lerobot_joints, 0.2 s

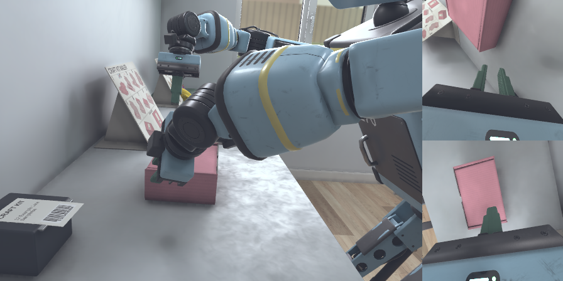R joints 129 31 -90 79 111 -76 -41, 605 -105 205, 4 41 -91, 100 -4 3, 0. L joints 132 53 -118 98 -57 26 34, 607 189 117, 39 -65 -65, -2 70 -71, 25. Torso joints 365. Base. Camera 530 777 343, -3 -96 -27, -100 1 6
{"right_j1.pos": 128.6, "right_j2.pos": 31.0, "right_j3.pos": -90.2, "right_j4.pos": 78.5, "right_j5.pos": 111.0, "right_j6.pos": -75.9, "right_j7.pos": -41.0, "right_grip.pos": 0, "left_j1.pos": 132.3, "left_j2.pos": 52.6, "left_j3.pos": -117.9, "left_j4.pos": 98.5, "left_j5.pos": -57.0, "left_j6.pos": 25.8, "left_j7.pos": 34.0, "left_grip.pos": 23, "t1.pos": 365.4, "forward.pos": 0.0, "left.pos": 0.0, "turn_left.pos": 0.0}

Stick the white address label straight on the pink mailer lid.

{"right_j1.pos": 128.6, "right_j2.pos": 31.0, "right_j3.pos": -90.2, "right_j4.pos": 78.4, "right_j5.pos": 111.0, "right_j6.pos": -76.0, "right_j7.pos": -41.1, "right_grip.pos": 0, "left_j1.pos": 119.5, "left_j2.pos": 57.4, "left_j3.pos": -103.8, "left_j4.pos": 88.0, "left_j5.pos": -40.3, "left_j6.pos": 31.0, "left_j7.pos": 22.3, "left_grip.pos": 26, "t1.pos": 365.5, "forward.pos": -0.1, "left.pos": -0.2, "turn_left.pos": 0.0}
